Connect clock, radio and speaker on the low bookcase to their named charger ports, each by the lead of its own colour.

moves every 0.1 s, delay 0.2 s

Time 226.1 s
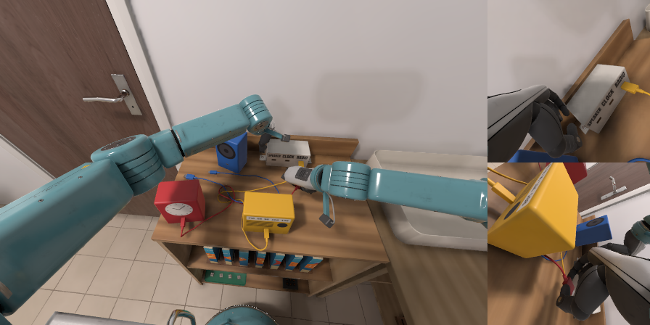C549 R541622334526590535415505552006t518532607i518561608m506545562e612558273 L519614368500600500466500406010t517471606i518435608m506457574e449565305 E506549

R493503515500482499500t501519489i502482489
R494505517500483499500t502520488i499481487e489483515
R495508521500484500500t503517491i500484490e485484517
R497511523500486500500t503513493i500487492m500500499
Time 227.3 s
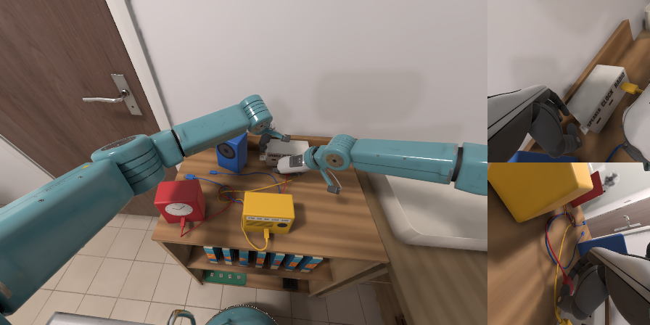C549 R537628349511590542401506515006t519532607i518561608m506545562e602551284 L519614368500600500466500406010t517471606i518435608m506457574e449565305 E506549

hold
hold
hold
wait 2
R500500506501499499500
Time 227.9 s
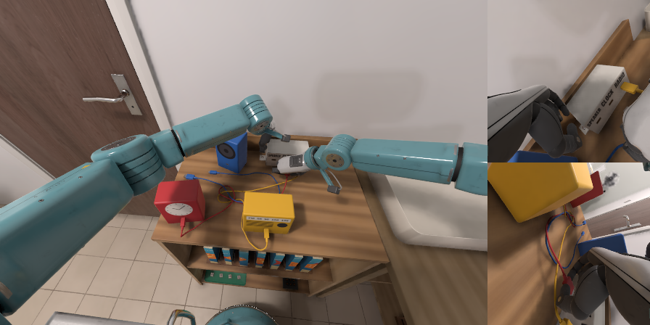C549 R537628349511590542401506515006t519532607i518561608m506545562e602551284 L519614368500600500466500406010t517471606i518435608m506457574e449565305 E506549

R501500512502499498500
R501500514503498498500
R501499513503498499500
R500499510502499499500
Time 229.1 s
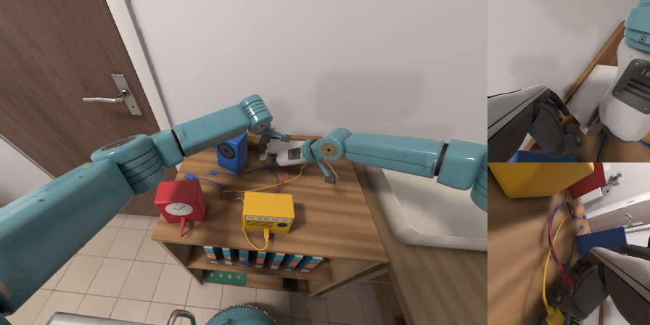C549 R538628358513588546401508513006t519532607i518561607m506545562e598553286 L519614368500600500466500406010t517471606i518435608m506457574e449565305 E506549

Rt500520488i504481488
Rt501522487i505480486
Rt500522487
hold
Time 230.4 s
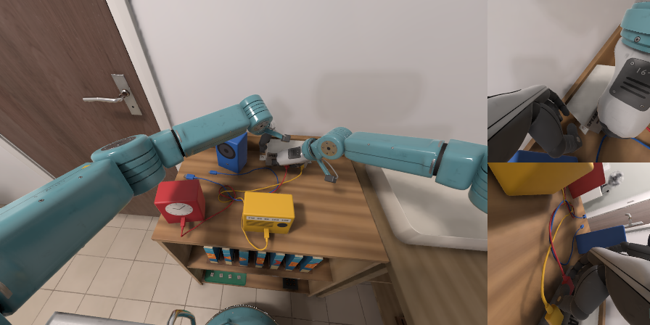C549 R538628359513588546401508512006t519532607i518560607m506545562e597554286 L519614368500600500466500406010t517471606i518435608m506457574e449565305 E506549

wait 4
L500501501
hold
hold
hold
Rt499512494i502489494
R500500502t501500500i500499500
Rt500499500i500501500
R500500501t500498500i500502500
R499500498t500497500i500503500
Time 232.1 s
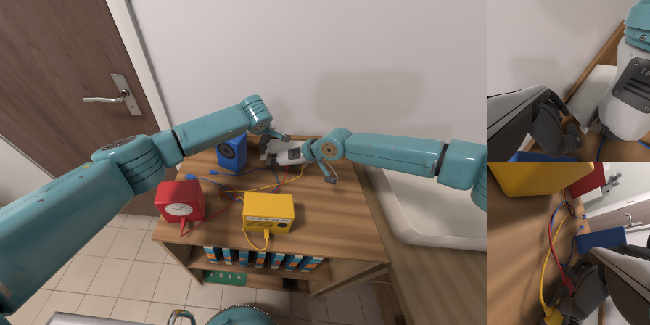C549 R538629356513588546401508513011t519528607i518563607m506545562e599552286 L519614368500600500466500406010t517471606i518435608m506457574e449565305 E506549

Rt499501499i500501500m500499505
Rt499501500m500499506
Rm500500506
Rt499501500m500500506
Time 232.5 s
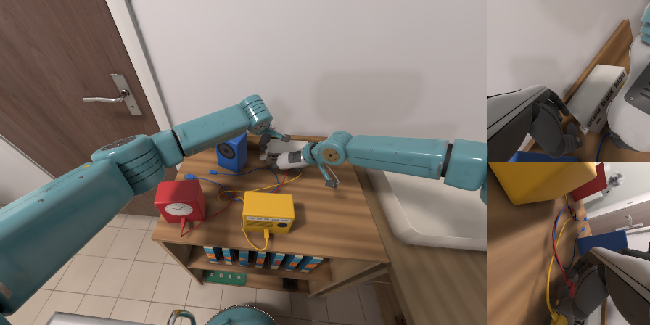C549 R538629355513588546401508513011t519528606i518564607m506544565e599552286 L519614368500600500466500406010t517471606i518435608m506457574e449565305 E506549

Rm500500505
Rm500499504
hold
hold
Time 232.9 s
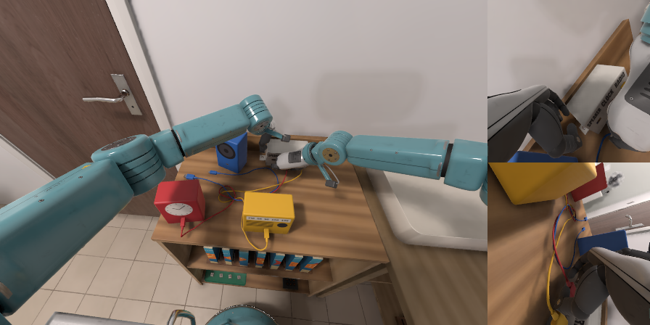C549 R538629355513588546401508513010t518529606i518565607m506544573e599552286 L519614368500600500466500406010t517471606i518435608m506457574e449565305 E506549

Rm500500501
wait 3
R500500499t500505500i500496500
R501500499
Ri500496500
Rt500502500i500495500
hold
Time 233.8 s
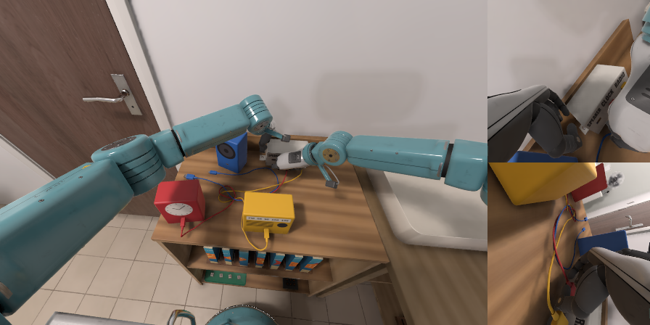C549 R538629355513588546401508513004t518533606i518561607m506543574e599552285 L519614368500600500466500406010t517471606i518435608m506457574e449565305 E506549

Rt500501500i501495500
Rt500502500i501495500
Rt500503500i501495500
Rt500503500i500498500
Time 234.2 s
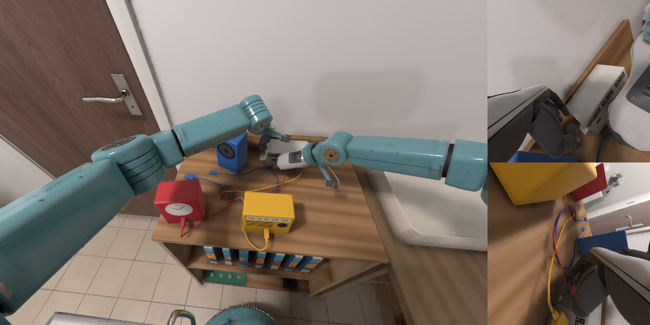C549 R538629355513588546401508513000t518535606i519556608m506543574e599552285 L519614368500600500466500406010t517471606i518435608m506457574e449565305 E506549

Rt500503498i500497498m500500499
Rt501507495i501493495m500500498
Rt501504496i501496496m500500499
Rt500499500i500503499
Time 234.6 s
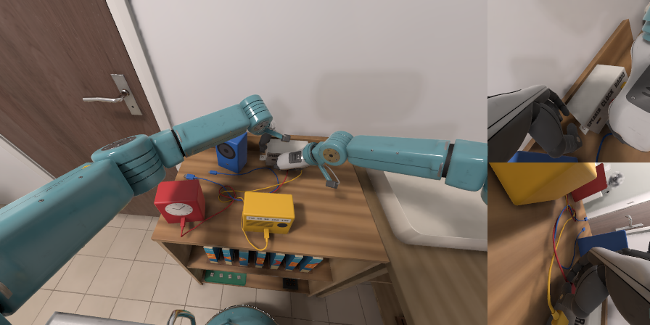C549 R538629355513588546401508513000t518537606i519554608m506543574e599552285 L519614368500600500466500406010t517471606i518435608m506457574e449565305 E506549

Rt500496501i499507500m500500501
Rt500495502i499507501
Rt500496501i499505501m500500501
hold
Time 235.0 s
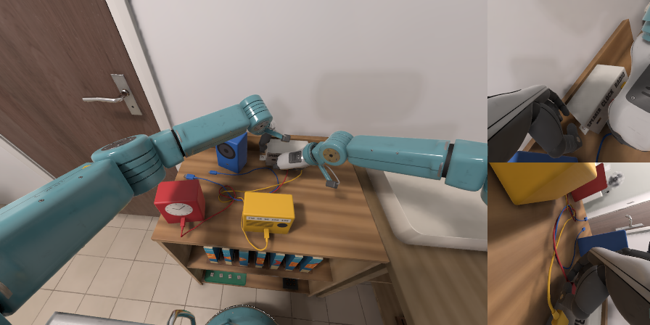C549 R538629355513588546401508513002t518535606i518559607m506543573e599552285 L519614368500600500466500406010t517471606i518435608m506457574e449565305 E506549

hold
hold
R500499499
R500498497
hold
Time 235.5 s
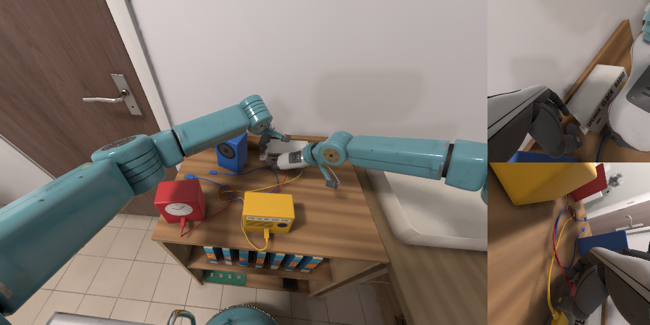C549 R538629355513588546401508513006t518532607i518562608m506543574e600552285 L519614368500600500466500406010t517471606i518435608m506457574e449565305 E506549

R500499499
hold
hold
hold
hold
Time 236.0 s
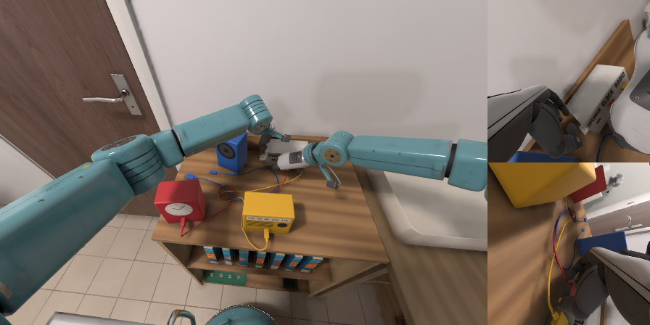C549 R538628354513588546401508513006t518532607i518562608m506543574e600551285 L519614368500600500466500406010t517471606i518435608m506457574e449565305 E506549

hold
R499502503
R499504505
R499504503
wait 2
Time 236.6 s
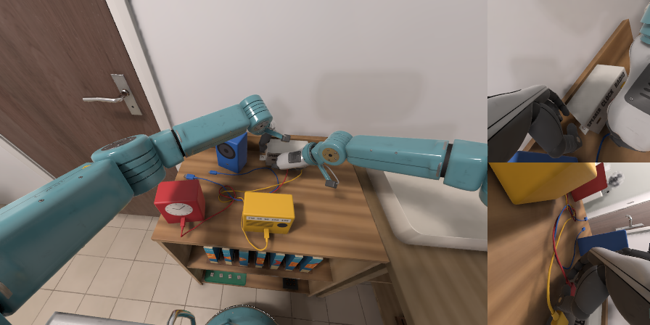C549 R538629355513588546401508513006t518532607i518562608m506543574e599552286 L519614368500600500466500406010t517471606i518435608m506457574e449565305 E506549

Rt500503500i501497500
Rt500505500i501495500
hold
Ri500495500
Ri500495500
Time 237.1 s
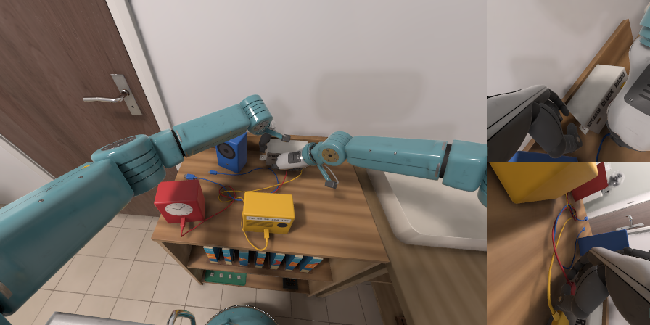C549 R538629355513588546401508513001t518535607i519559608m506543574e599552286 L519614368500600500466500406010t517471606i518435608m506457574e449565305 E506549

Rt499502500i500495500
Rt500501498i501496498
R500500501t501510492i503489492m500500497
Rt502520487i504481486
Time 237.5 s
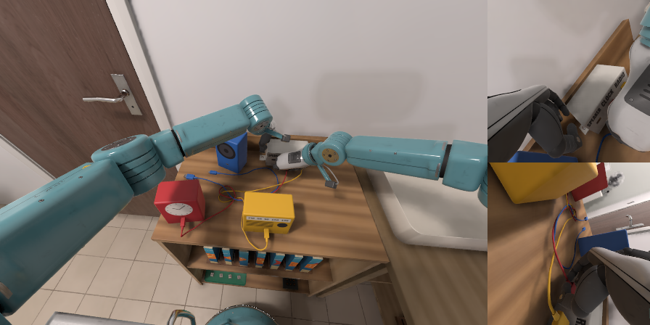C549 R538629355513588546401508513000t518536607i519555609m506543574e599552286 L519614368500600500466500406010t517471606i518435608m506457574e449565305 E506549

Rt501516491i503485490m500500497
Rt501510495i502490494m500500497
Rt501509496i502491495m500500497
Rm500500497
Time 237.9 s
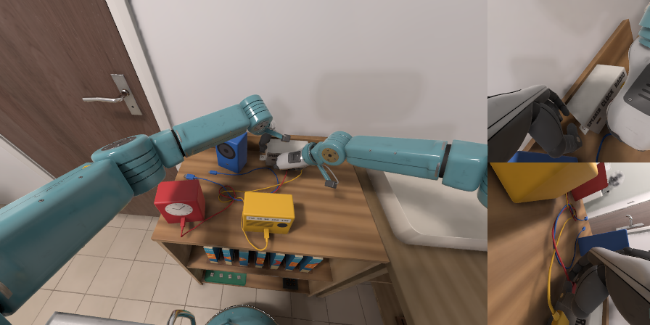C549 R538629356513588546401508513000t518538605i520552607m507544570e599552286 L519614368500600500466500406010t517471606i518435608m506457574e449565305 E506549

Rm500500497
hold
Rm500500497
hold
hold
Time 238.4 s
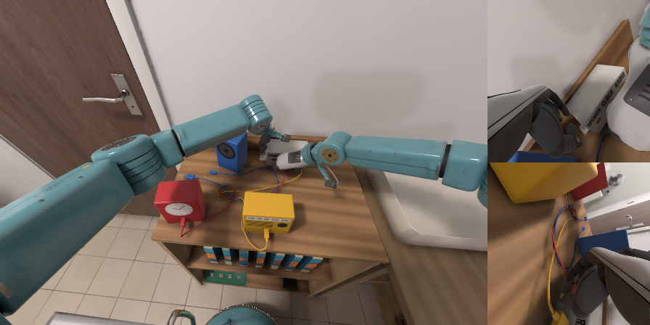C549 R538629355513588546401508513000t518537605i519553607m507544565e599552286 L519614368500600500466500406010t517471606i518435608m506457574e449565305 E506549

R501500502m500501498
R502499503
R502499505t501511495i502489494 L500500500
R502498506t501513493i503487492 L500500500
R502497507t501515492i503486491
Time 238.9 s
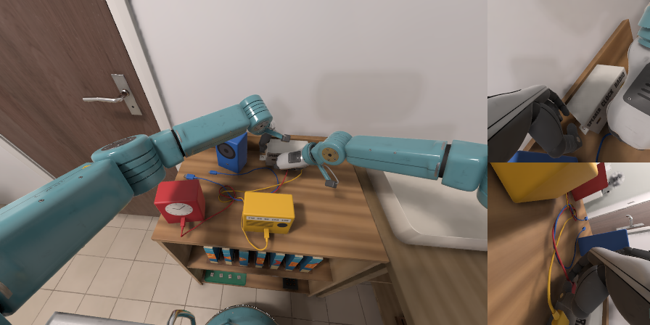C549 R538629356513588546401508512000t519537605i519553607m507545563e599553286 L519614368500600500466500406010t517471606i518435608m506457574e449565305 E506549

R502497508t501517490i503484489
Rt502519488i504482487
Rt502521487i504481486
hold
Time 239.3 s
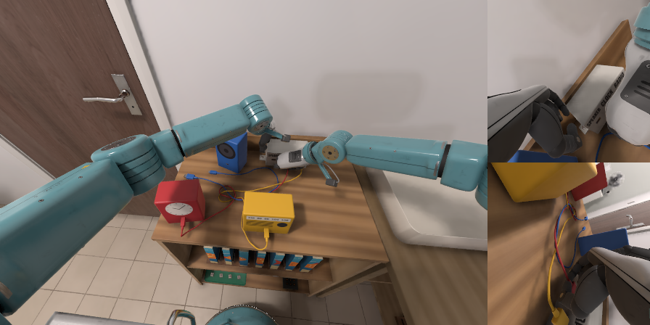C549 R538629356513588545401508512000t519538605i520552607m507545563e599553286 L519614368500600500466500406010t517471606i518435608m506457574e449565305 E506549

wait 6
L500501502
hold
hold
L500501501
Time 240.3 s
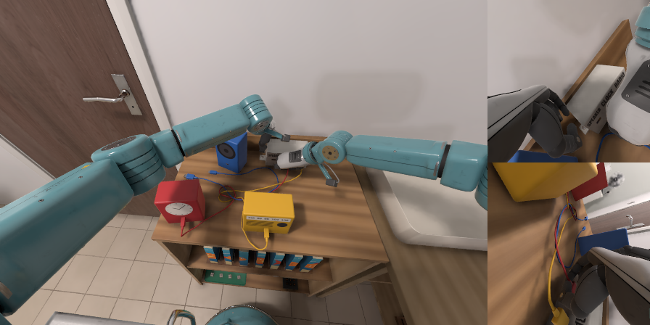C549 R538630356513588546401508512000t519538605i520552606m507545563e599553286 L519614368500600500466500406010t517471606i518435608m506457574e449565305 E506549

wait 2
R501498504t501515491i503488491m500500502
R500500501t499504498i500500498m500499507
R499500500t499496501i499508501m500498507
Rt499495502i499509502m499499508
Rt499494502i499508502
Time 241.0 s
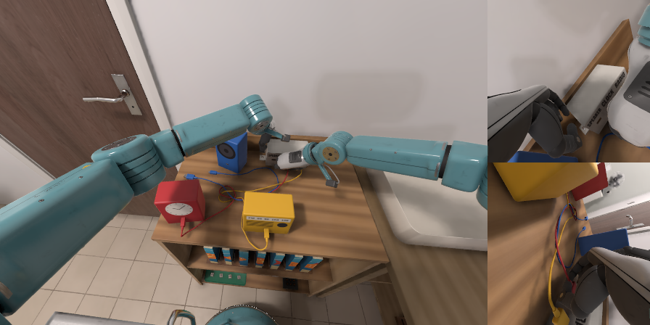C549 R538630356513588546401508512000t519537605i519554606m507544567e599553285 L519614368500600500466500406010t517471606i518435608m506457574e449565305 E506549

R499499500i499505501m500501503
Rt499497501i500501500m500501502
Ri500499500
Rt499499501
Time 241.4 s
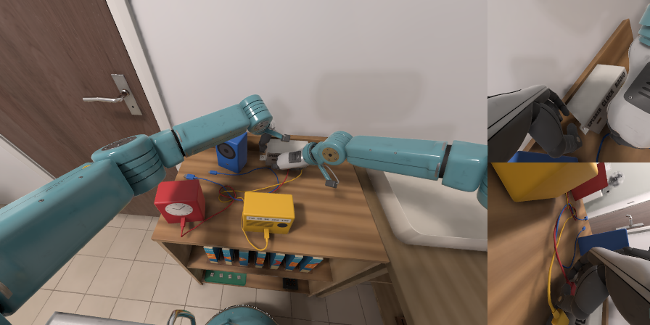C549 R538629356513588546401508513006t518532606i518563608m506543573e599553285 L519614368500600500466500406010t517471606i518435608m506457574e449565305 E506549

hold
Rt499500500
hold
hold
Rt499500500
Rt499501500
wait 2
R500495499
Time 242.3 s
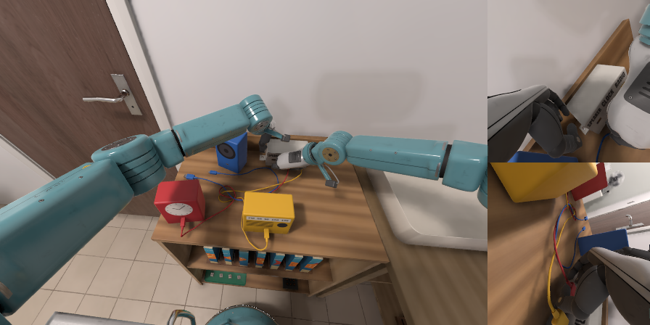C549 R538629356513588546401508513006t518532607i518562608m506544574e599553286 L519614368500600500466500406010t517471606i518435608m506457574e449565305 E506549

R500489497
R503484494499503501500
R507481490499506501500e512483495
R512481484498510502500t501500500
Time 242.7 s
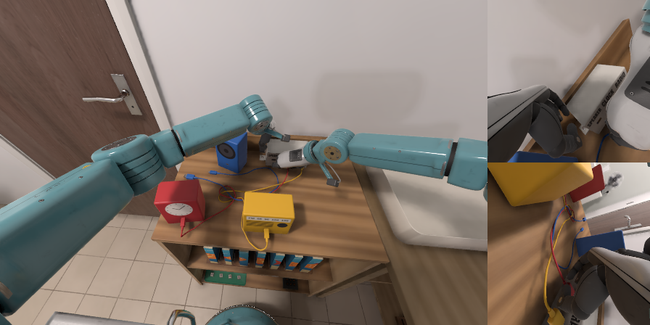C549 R539625354513588545401507514006t517532607i518562608m506544574e601550285 L519614368500600500466500406010t517471606i518435608m506457574e449565305 E506549

R516482480497513503500
R517484480497513503500
R515487483498511502500
R512491487498509502500
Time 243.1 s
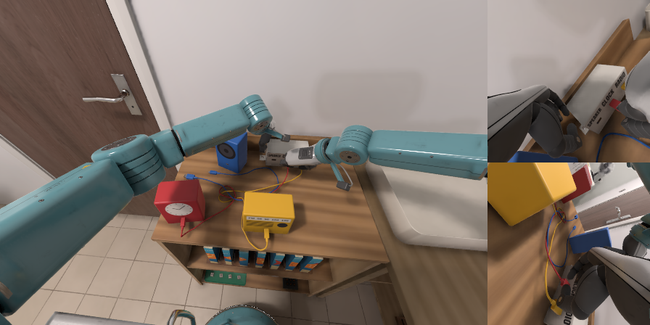C549 R545617347517590540405505530005t518533607i518562608m506544574e610545278 L519614368500600500466500406010t517471606i518435608m506457574e449565305 E506549

R508494490499507502500
R505498495
hold
R500500500
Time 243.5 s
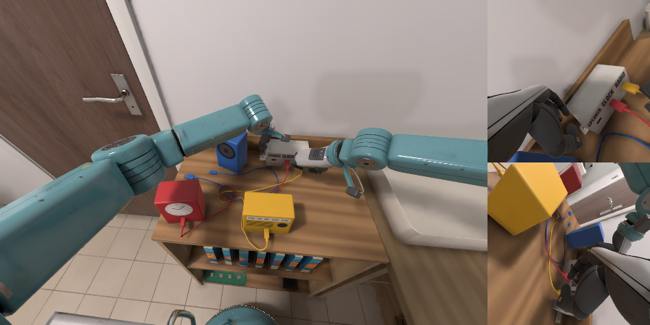C549 R549615342519591537408503540005t518533607i518562608m506544574e615545274 L519614368500600500466500406010t517471606i518435608m506457574e449565305 E506549

hold
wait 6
L500500499
hold
hold
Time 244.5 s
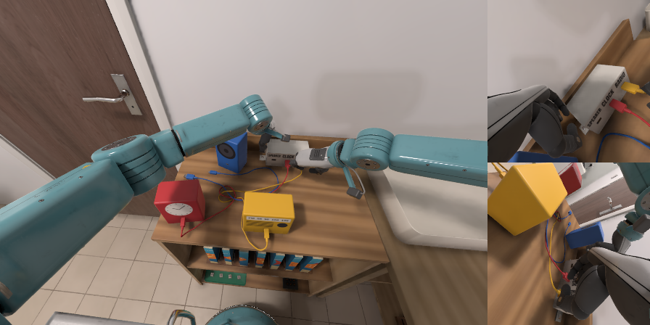C549 R549615342519591537408503540005t518533607i518562608m506544574e615545274 L519614368500600500466500406010t517471606i518435608m506457574e449565305 E506549

hold
L500493500t499506501i499494500
L500485500t499511502i499489500
L500474500499502500500t498512503i498485504
L498467500499503500500t497516511i498483513e494482506
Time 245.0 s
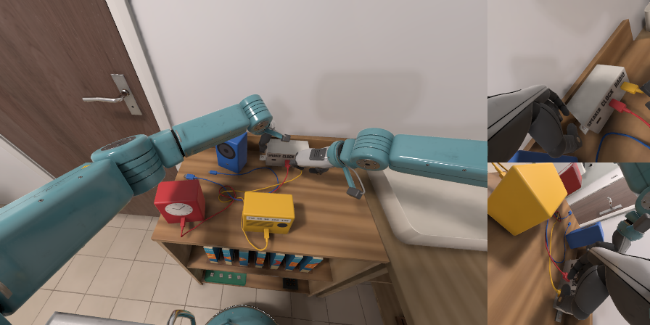C549 R549615342519591537408503540005t518533607i518562608m506544574e615545274 L519611368500600500466500406018t517476607i517430608m506457574e449564305 E506549

L489462497500504500500t499516515i499486516e483481507
L478463494500505500500t501520513i500485511
L472476495500504500500
L470491498500503500500t501506502i500493501
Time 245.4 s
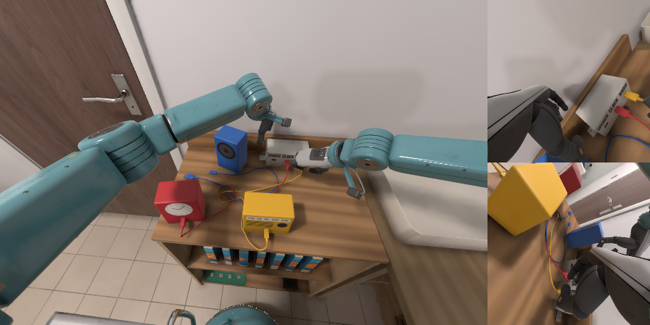C549 R549615342519591537408503540005t518533607i518562608m506544574e615545274 L516598367500600500461500408045t515494621i515411623m506457574e441558308 E506549

L471498500499503500500t499502500
L470498500499503501500
L467498500500503501500
L466498500500503500500
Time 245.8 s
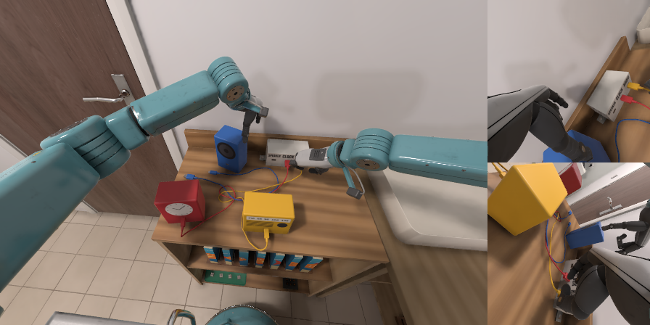C549 R549615342519591537408503540005t518533607i518562608m506544574e615545274 L503594366500600500456500410059t516503624i515401625m506457574e429558307 E506549

L475498500
L487499500
L493500501
L493500500
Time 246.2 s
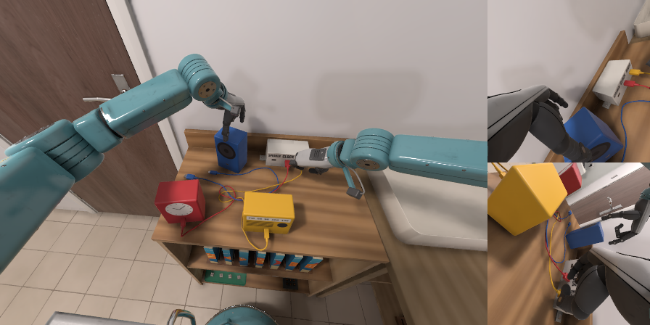C549 R549615342519591537408503540005t518533607i518562608m506544574e615545274 L491593366500600500453500411060t515504624i515401625m506457574e420559305 E506549

hold
hold
hold
hold
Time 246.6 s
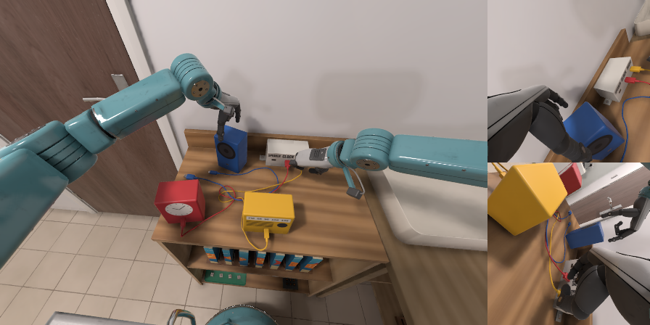C549 R549615342519591537408503540005t518533607i518562608m506544574e615545274 L489593366500600500453500411060t515504624i515401625m506457574e419559304 E506549

hold
hold
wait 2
L500510500
L500519500
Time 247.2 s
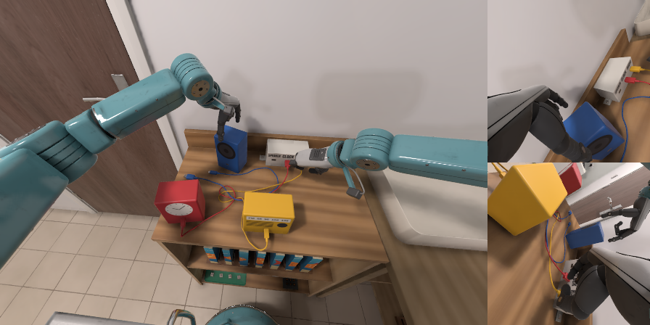C549 R549615342519591537408503540005t518533607i518562608m506544574e615545274 L489593366500600500454500411060t515504624i515401625m506457574e419559304 E506549

L499522501e498507498
L499518500
L500510500
hold
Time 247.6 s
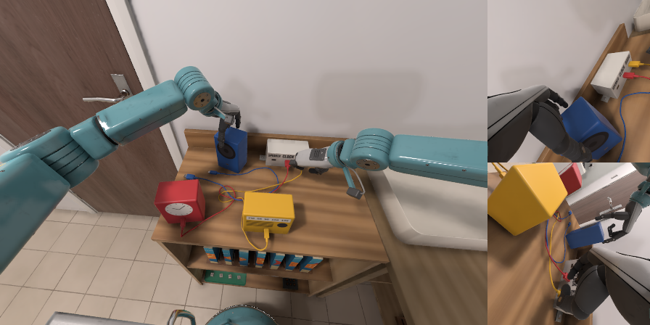C549 R549615342519591537408503540005t518533607i518562608m506544574e615545274 L489601366500600500454499411060t515504624i515401625m506457574e418561303 E506549

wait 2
Lt500493500i500507500
L500500500t500490498i500512495
Lt500488491i500512491
Lt501489490i500508493
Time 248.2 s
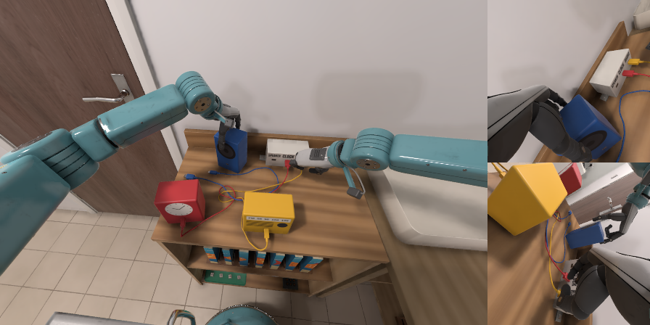C549 R549614342519591537408503540005t518533607i518562608m506544574e615545274 L489601366500600500454500411054t515500624i515406625m506457574e418562303 E506549

Lt501487499i501509503m500500499
Lt501479505i502524503m500500497
Lt501467501i504540496
L500501500t503461495i504540491m500500497
